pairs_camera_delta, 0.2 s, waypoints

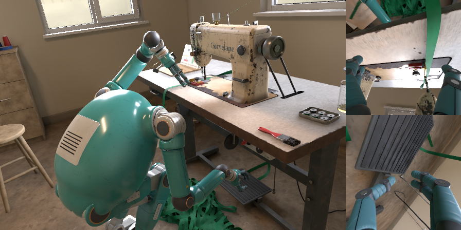R 407 378 1454, 67 39 63, 16 -90 40, 33, tips 0 -26 145, 12 24 147, -12 24 147. L 45 -166 1231, 59 71 38, -17 -35 92, 126, tips 0 89 137, 12 -88 138, -12 -88 138. Base. Camera 1150, -11 -91 -40

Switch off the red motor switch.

R: position x=-33 y=-3 z=-55 rotation rx=-2.3 ry=-2.1 rz=-4.8 grip=-1 thumb thumb_x=+0 thumb_y=+1 thumb_z=+0 index index_x=+0 index_y=+0 index_z=+0 middle middle_x=+0 middle_y=+0 middle_z=+0 | L: position x=-24 y=-5 z=-15 rotation rx=+1.1 ry=+0.8 rz=-0.9 thumb thumb_x=+0 thumb_y=+0 thumb_z=+0 index index_x=+0 index_y=+0 index_z=+0 middle middle_x=+0 middle_y=+0 middle_z=+0 | base forward=+0 left=+0 turn_left=+0.0
